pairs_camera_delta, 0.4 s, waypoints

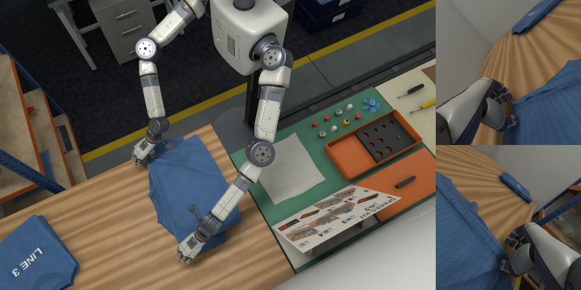R -339 78 1491, -7 50 86, -76 53 -36, 36, tips 15 21 124, 21 73 125, 4 73 125, -13 72 121, -28 75 109. L -126 436 1313, -7 50 87, 77 -53 36, 37, tips 15 -21 125, 21 -73 125, 4 -73 125, -12 -73 121, -28 -75 110. Base. Camera 2201, -4 -42 -91

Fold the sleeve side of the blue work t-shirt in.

R: position x=-3 y=-3 z=-2 grip=+8 thumb thumb_x=+0 thumb_y=-5 thumb_z=+0 index index_x=+0 index_y=+4 index_z=+0 middle middle_x=+0 middle_y=+4 middle_z=+0 ring ring_x=+0 ring_y=+5 ring_z=+0 little little_x=+0 little_y=+4 little_z=+0 | L: position x=+0 y=+1 z=-3 grip=+8 thumb thumb_x=+0 thumb_y=+5 thumb_z=+0 index index_x=+0 index_y=-4 index_z=+0 middle middle_x=+0 middle_y=-4 middle_z=+0 ring ring_x=+0 ring_y=-4 ring_z=+0 little little_x=+1 little_y=-3 little_z=+0 | base forward=+0 left=+0 turn_left=+0.0
